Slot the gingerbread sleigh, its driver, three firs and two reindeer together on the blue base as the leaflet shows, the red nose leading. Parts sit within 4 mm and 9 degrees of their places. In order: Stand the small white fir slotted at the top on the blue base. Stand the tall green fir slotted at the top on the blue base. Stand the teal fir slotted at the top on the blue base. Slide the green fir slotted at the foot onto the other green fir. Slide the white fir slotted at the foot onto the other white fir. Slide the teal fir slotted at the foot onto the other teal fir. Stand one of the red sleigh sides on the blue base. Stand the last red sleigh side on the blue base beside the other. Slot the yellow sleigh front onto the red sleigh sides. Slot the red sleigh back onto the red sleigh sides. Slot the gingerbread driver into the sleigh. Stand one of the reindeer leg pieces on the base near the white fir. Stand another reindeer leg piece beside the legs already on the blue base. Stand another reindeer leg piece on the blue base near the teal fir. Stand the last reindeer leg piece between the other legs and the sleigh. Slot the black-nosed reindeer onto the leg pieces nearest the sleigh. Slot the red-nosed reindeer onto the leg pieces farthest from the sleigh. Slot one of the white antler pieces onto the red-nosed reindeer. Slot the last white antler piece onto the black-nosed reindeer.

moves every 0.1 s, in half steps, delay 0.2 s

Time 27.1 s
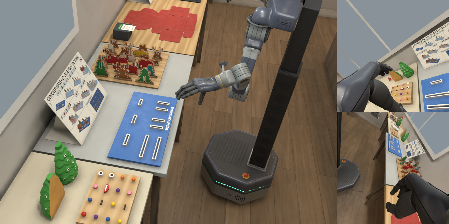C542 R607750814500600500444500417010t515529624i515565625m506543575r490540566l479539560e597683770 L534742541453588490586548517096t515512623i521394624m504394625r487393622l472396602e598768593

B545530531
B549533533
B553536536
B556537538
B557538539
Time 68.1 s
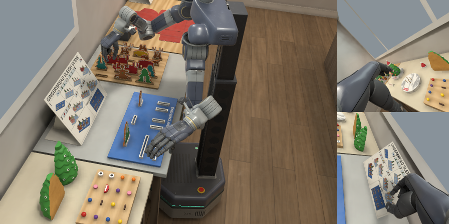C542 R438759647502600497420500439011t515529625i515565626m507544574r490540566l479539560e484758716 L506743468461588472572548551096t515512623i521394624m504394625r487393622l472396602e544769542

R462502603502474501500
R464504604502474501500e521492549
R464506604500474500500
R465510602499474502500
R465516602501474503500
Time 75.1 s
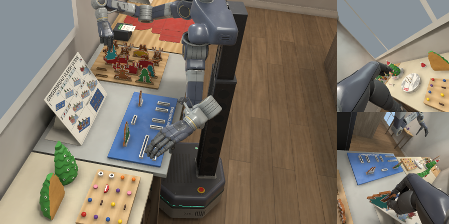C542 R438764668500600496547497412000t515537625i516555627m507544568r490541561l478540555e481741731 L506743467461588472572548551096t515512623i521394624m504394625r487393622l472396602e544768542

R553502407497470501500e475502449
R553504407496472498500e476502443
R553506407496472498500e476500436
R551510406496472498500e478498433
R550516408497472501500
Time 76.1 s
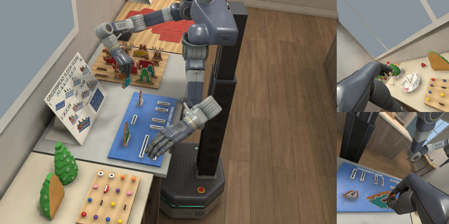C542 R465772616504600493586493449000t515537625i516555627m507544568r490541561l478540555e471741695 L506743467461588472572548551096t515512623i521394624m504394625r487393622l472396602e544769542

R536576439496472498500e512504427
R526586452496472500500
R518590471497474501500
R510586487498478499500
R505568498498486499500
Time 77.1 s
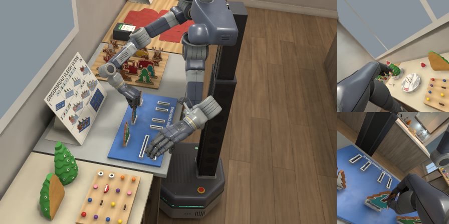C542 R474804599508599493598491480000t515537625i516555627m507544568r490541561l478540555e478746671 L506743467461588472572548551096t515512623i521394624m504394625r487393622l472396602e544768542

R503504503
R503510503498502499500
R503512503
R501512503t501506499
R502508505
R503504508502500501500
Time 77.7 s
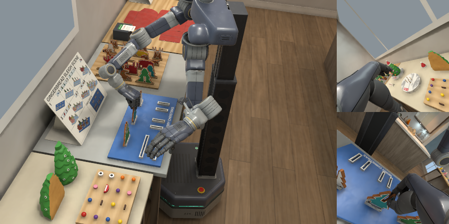C542 R474807599508599492597491479000t515537625i516555627m507544568r490541561l478540555e478747671 L506743467461588472572548551096t515512623i521394624m504394625r487393622l472396602e544768542

R502504505504500500500
R502506496509500499500
R500510489513500499500
R501514487514500497500
R501508492
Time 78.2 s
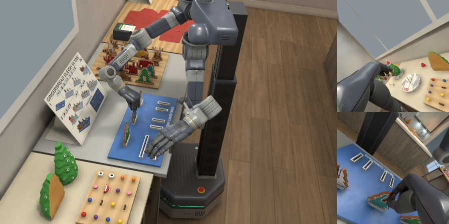C542 R474809599508600497597491479000t515537625i516555626m507544568r490541561l478540555e480745666 L506743468461588472572548551096t515512623i521394624m504394625r487393622l472396602e544768542

hold
hold
hold
Rt501504498i501494498
Rt500501500i500498500
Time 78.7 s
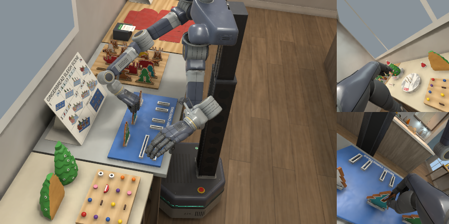C542 R473810598510600502597491478000t515537625i516555626m507544568r490541561l478540555e481744661 L506743468461588472572548551096t515512623i521394624m504394625r487393622l472396602e544768542

Rt500499500i500501500
Rt500498500i500503500
Rt500497500i500504500
Rt500496500i499504500
Rt500492499i499510499m500500503r500500502l500500502
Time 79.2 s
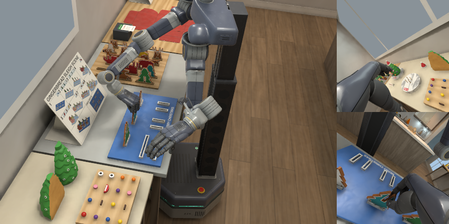C542 R473810598510600502597491478000t515535625i516556626m507544568r490541561l478540555e481744661 L506743467461588472572548551096t515512623i521394624m504394625r487393622l472396602e544768542

Rt500495499i499507499m500500502r500499503
Rm500500502r500499504
Rm500500502r500500502l500500502
R503496503r500500502
R503482503m500500502
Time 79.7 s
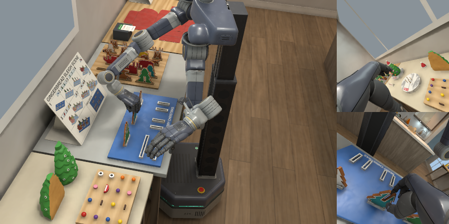C542 R473810598510600502597491478011t515529624i515565625m507544571r490540564l478540557e481744661 L506743467461588472572548551096t515512623i521394624m504394625r487393622l472396602e544768542

R502466505502504501500i500499500m499500502
R503450514501514503500r500500501l501499501e473500551
R504442528499526502500e468510584
R506448550499532502500m500500501e477522605
R507456568499536502500e488530614
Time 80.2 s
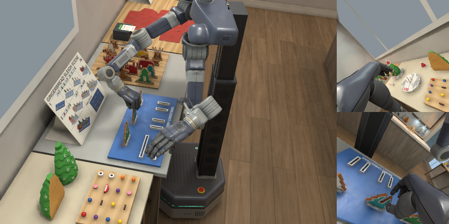C542 R473802600508600502595493471011t515528624i516565625m506544574r490540566l478539559e476745673 L506743467461588472572548551096t515512623i521394624m504394625r487393622l472396602e544769542

R508468577500536500500e503534616
R509478579500536500500e517536608
R509484579499534502500e528534602
R508488581501534503500e538534597
R509494584502536501500e547532592
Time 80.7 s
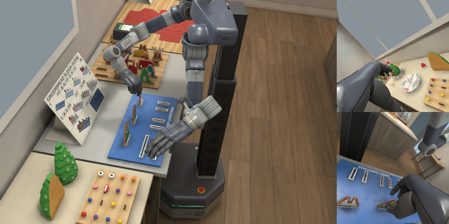C542 R474793618507600499580494441011t515528624i516565625m506544574r490540566l479539559e478754704 L506743468461588472572548551096t515512623i521394624m504394625r487393622l472396602e544768542

R507496583502536501500
R507498583501536503500
R507498583501534503500
R508498581502534501500
R506500580502536501500e579522556
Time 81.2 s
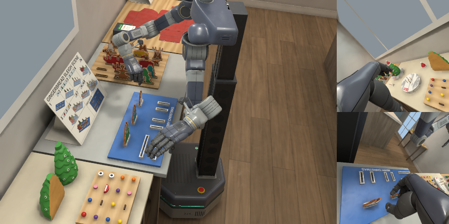C542 R476792643504600497553496416011t515528624i516565625m506544574r490540566l479539559e496763727 L506743467461588472572548551096t515512623i521394624m504394625r487393622l472396602e544768542

R506500582504536502500
R507500583504534502500
R507500583502534501500
R507500583502536501500
R507504583504536502500e588510516
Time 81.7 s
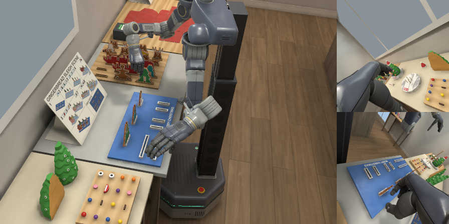C542 R478792662502600498526497403011t515528624i516565625m506544574r490540566l479539559e520769738 L506743467461588472572548551096t515512623i521394624m504394625r487393622l472396602e544768541

R506508582504536502500e584506510
R506514576502534501500e580504500
R505520567502530501500e573506491
R504522545503522499500
R504520523503514499500
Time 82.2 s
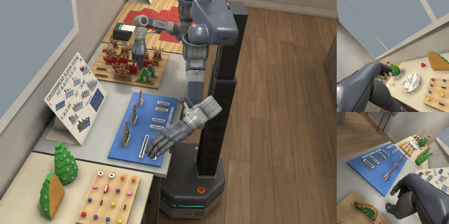C542 R479794683500600499493499400011t515528624i516565625m506544574r490540566l479539559e543772739 L506743467461588472572548551096t515512623i521394624m504394625r487393622l472396602e544769541

R503514510502508501500
hold
hold
hold
R501512503
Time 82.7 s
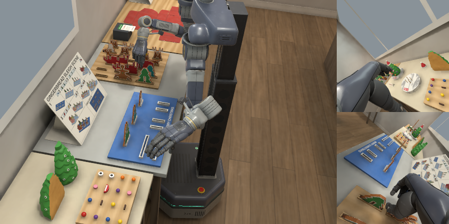C542 R479798688500600500483500401011t515528624i516565625m506544574r490540566l479539559e548773737 L506743467461588472572548551096t515512623i521394624m504394625r487393622l472396602e544769541

R501528503
R502544501
R502552501e515496500
R501546503e510484519
R501534503e504480528
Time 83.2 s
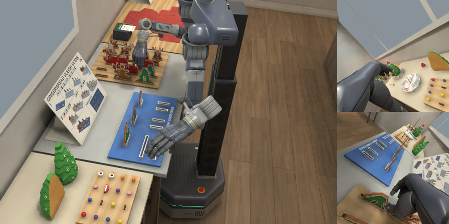C542 R479805688500600500483500401011t515528624i516565625m506544574r490540566l479539559e551773736 L506743467461588472572548551096t515512623i521394624m504394625r487393622l472396602e544769541

R502518501e501488518
hold
hold
Rt500504500i500496500
Ri500495500
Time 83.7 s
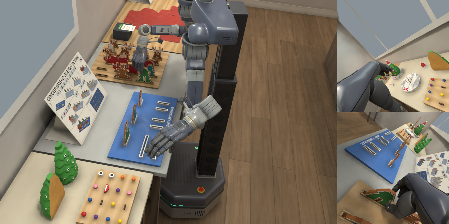C542 R479811688500600500483500401011t515528624i516565625m506544574r490540566l479539559e551770740 L506743468461588472572548551096t515512623i521394624m504394625r487393622l472396602e544769541

Rt500504500i500495500
Rt500504500i500495500
Rt500504500i501495500
Rt500504500i501495500
Rt500504500i501494500
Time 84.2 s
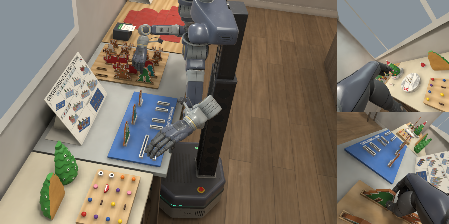C542 R479811688500600500483500401001t515534624i516558626m506544574r490540566l479539559e551770740 L506743467461588472572548551096t515512623i521394624m504394625r487393622l472396602e544769541

Rt500504500i501494500
Rt500502499i500496498
Rt500504498i500495497m500500497r500500497l500500498
R501498503i500498498
R501490503m500500497r500500497l500500497
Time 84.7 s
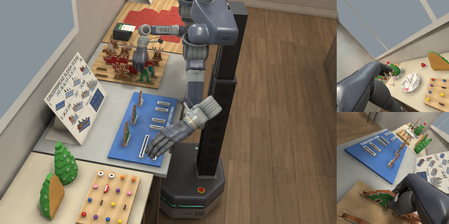C542 R479811688500600500483500401000t515534625i516553626m506544574r490540566l479539559e551770740 L506743467461588472572548551096t515512623i521394624m504394625r487393622l472396602e544769541

R502478501m500500497r500500497l500501498
R502464501
R502452501
R502454501i501496499m500500498r500501499l500500499
R504462502
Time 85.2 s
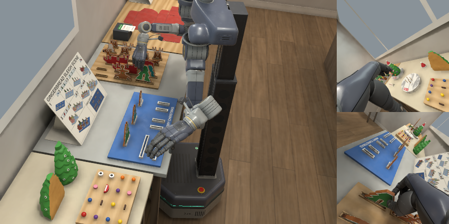C542 R479803688500600500483500401000t515536624i516555625m506544569r490540561l478540556e549769742 L506743467461588472572548551096t515512623i521394624m504394625r487393622l472396602e544769541

R503478503
hold
hold
hold
hold
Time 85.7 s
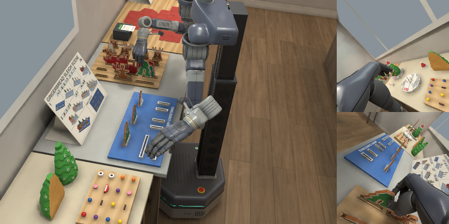C542 R479799688500600500483500401000t515536624i517555626m506544568r490541561l478540555e548769743 L506743467461588472572548551096t515512623i521394624m504394625r487393622l472396602e544769541

R500484500
R500466496
R500444485499502497500
R498428473
R496424451
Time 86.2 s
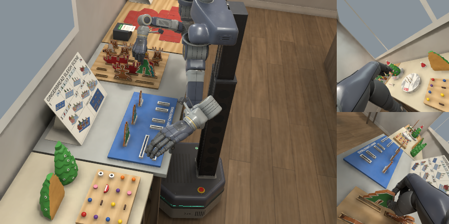C542 R479792686501600500482500402000t515536624i517555626m506544568r490541561l478540555e544768744 L506743468461588472572548551096t515512623i521394624m504394625r487393622l472396602e544769541

R494430431500502500500
R491444416501502498500
R489456409499502497500e390476488
R490468403e393476476
R489476399498502499500e397478461
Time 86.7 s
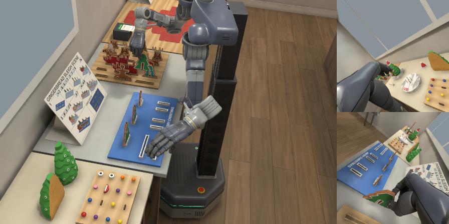C542 R476774664503600500481501402000t515536624i517555626m506544568r490541561l478540555e517763745 L506743467461588472572548551096t515512623i521394624m504394625r487393622l472396602e544769542

R489482399498502499500t501503500e403480448
R489488399498502499500e410478440
R489494399498502499500e419478433
R487496398498502499500e429480426
R489498399498502499500e437480421
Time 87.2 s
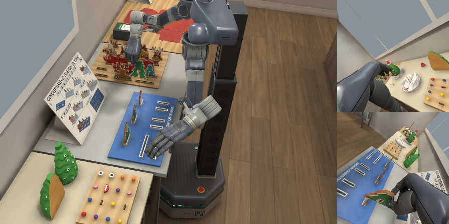C542 R473770639504600500480501402000t515536624i517555626m506544568r490541561l478540555e491756731 L506743467461588472572548551096t515512623i521394624m504394625r487393622l472396602e544768542

R489500399498504499500e446478420
R487500400
R487500400498502499500
R487500400498502499500
R487502400498502499500
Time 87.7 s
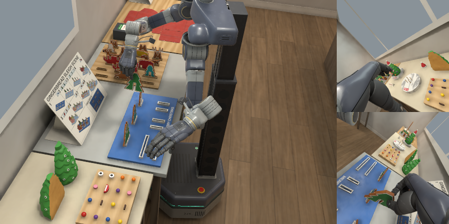C542 R469770610506600499478501403000t515536624i517555626m506544568r490541561l478540555e476750707 L506743467461588472572548551096t515512623i521394624m504394625r487393622l472396602e544768542

R487502400498502499500e481470413
R486502402498502499500e488468413
R486504402e497472410
R486506402498502499500e505472409
R487514409e512476416
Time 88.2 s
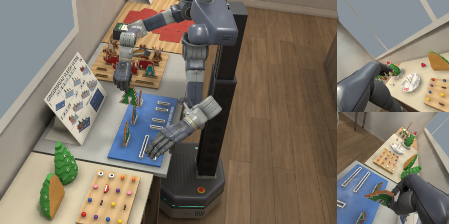C542 R465770579508600499476501403000t515536624i517555626m506544568r490541561l478540555e472742683 L506743467461588472572548551096t515512623i521394624m504394625r487393622l472396602e544769542

R488522422500502500500e519482428
R490526451
R493526475499502502500
R496518494
hold
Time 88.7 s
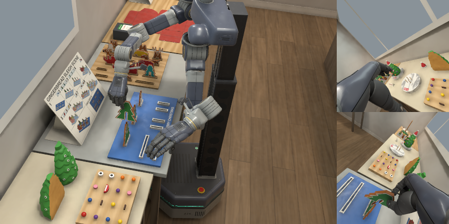C542 R463776563508600499475501403000t515536624i517555626m506544568r490541561l478540555e476738666 L506743467461588472572548551096t515512623i521394624m504394625r487393622l472396602e544769542

hold
R500500504
hold
hold
hold
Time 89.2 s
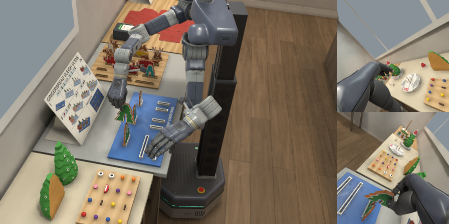C542 R463777563508600498475500403000t515536624i517555626m506544568r490541561l478540555e476738666 L506743467461588472572548551096t515512623i521394624m504394625r487393622l472396602e544769542

R500498504
hold
hold
hold
R502502501500500496500t502504499
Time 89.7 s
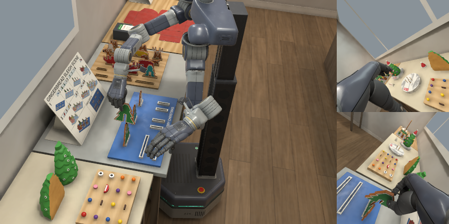C542 R462777563508600498475500403000t515536624i517555626m506544568r490541561l478540555e476738666 L506743467461588472572548551096t515512623i521394624m504394625r487393622l472396602e544769542

R502504501500500494500
R504504502502500494500
R501504503502500494500
R501504503503498493500
R501506503503498493500
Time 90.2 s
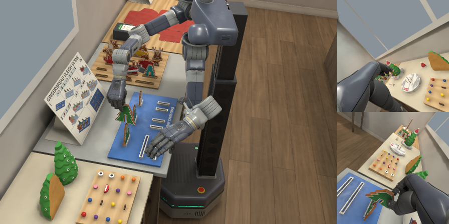C542 R463778563513599500475503403000t516536625i517555626m506544568r490541561l478540555e476738665 L506743467461588472572548551096t515512623i521394624m504394625r487393622l472396602e544769542

R502512501
R502520501
R503532503
R503540503
R501540503
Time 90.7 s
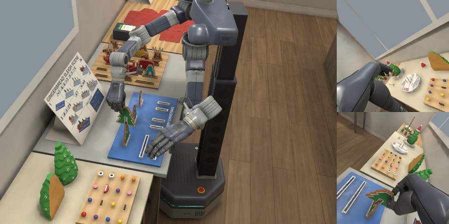C542 R463784563516599501476505403000t516536625i517555626m506544568r490541561l478540555e478740664 L506743467461588472572548551096t515512623i521394624m504394625r487393622l472396602e544769542

R501536503t500504499
R501530503
R503522503
R504512502
hold
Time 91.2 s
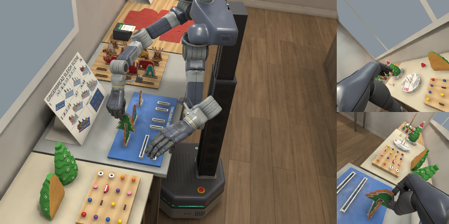C542 R462793563516599501476505403000t516536624i517555626m506544568r490541561l478540555e480744663 L506743467461588472572548551096t515512623i521394624m504394625r487393622l472396602e544769542

hold
hold
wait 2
R503496503
hold
hold
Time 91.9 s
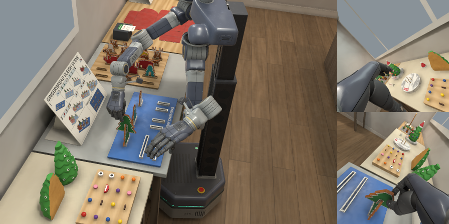C542 R463793563516599501476505403000t516536624i517555626m506544568r490541561l478540555e480744663 L506743467461588472572548551096t515512623i521394624m504394625r487393622l472396602e544769542

hold
R502514501
R502532501
R503546503e509510495
R503550503
